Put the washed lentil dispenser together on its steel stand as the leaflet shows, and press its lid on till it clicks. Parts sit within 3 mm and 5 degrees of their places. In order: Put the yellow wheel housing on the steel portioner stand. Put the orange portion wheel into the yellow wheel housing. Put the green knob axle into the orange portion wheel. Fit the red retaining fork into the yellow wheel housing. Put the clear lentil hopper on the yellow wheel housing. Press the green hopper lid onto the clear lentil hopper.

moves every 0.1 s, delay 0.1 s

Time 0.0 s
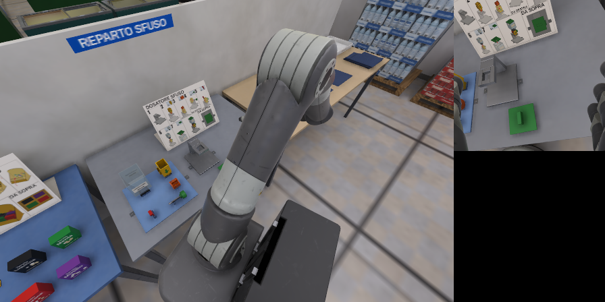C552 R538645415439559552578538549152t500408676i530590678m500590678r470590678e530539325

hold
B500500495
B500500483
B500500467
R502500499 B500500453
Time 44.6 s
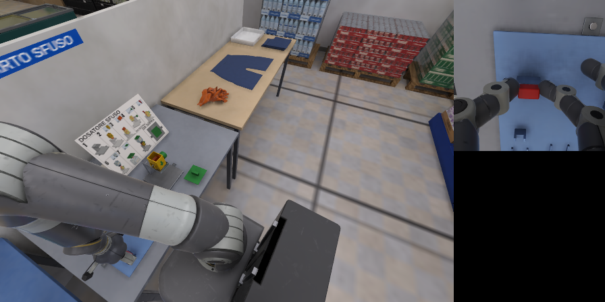C552 R397714283500600500410500544020t500477677i530567679m500521680r470566678e428550283

R501475501
R504462507
R507455515
R511459528
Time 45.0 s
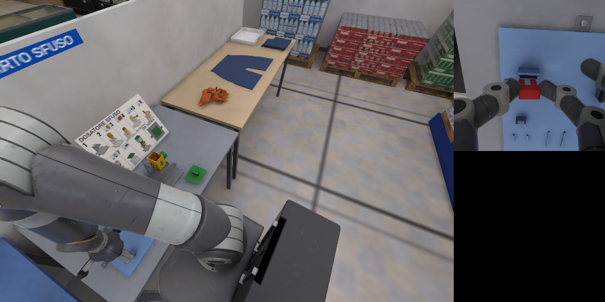C552 R398701286499600500410499544020t500477675i530567679m500521680r470566678e441539285

R515468539
R517475546499500499500
R517477549
R514478550
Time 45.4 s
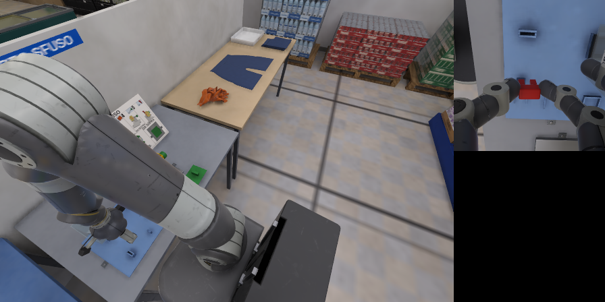C552 R404688300499600499410499543020t500477675i530567679m500521680r470566678e452533292

R511479550500500500500
R508481550
R506481551
R503481552
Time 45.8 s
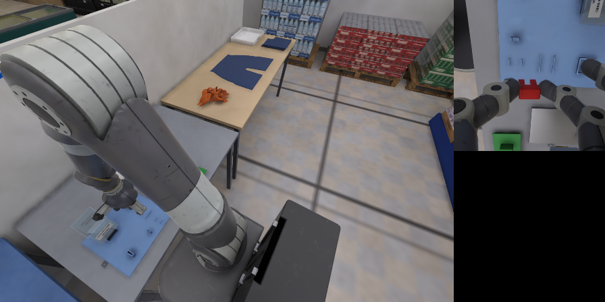C552 R409678325499600499410499543020t500477675i530567679m500521680r470566678e463529300

R501482553500501500500
R498484552
R495485553
R494487553
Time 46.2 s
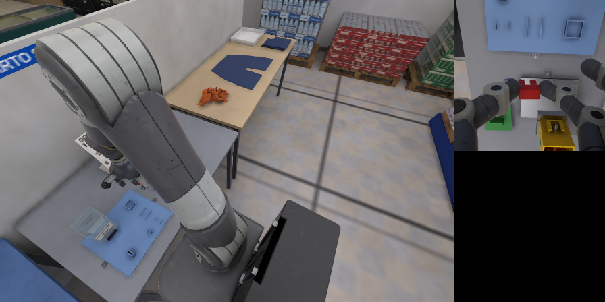C552 R409671345498600498410499544020t500477675i530567679m500521680r470566678e465530305

R495490551500500500500
R498500546
R501510538
R503516525
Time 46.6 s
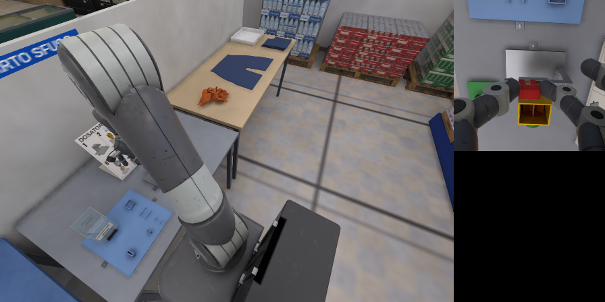C552 R407668369499600497410500544020t500477675i530567679m500521680r470566678e460536317

R503516515
R502509507
R501503501
hold
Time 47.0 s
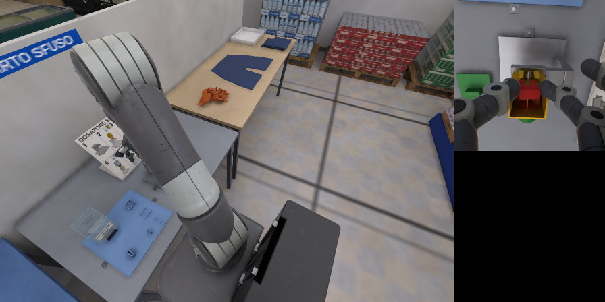C552 R408673375499600497410500544020t500477675i530567679m500521680r470566678e458539321

hold
R501500500501500502500
R502500501502500504500
R502500501503500505500
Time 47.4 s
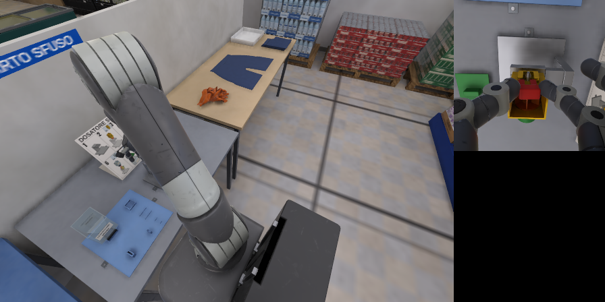C552 R409673375497600498410498544020t500477675i530567679m500521680r470566678e459539321

R502501500503500504500
hold
R500502500501500501500
R500503500
